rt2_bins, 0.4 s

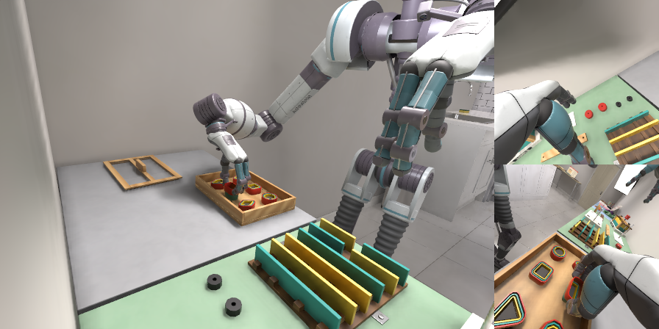R 509 -227 57, 2 1 -100, 1 100 1, 49, tips 22 23 153, 34 92 155, 9 92 154. L 598 280 332, 0 0 -100, -100 0 0, 119, tips 22 14 152, 30 -130 154, 6 -130 154. Base. Camera 991 404 416, -61 -72 -34, -78 63 7

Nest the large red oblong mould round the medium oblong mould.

0 128 128 115 128 128 128 182 128 128 128 128 128 128 128 128 128 128 128 128 128 128 128 0 128 128 128 128 128 128 128 128 128 128 128 128
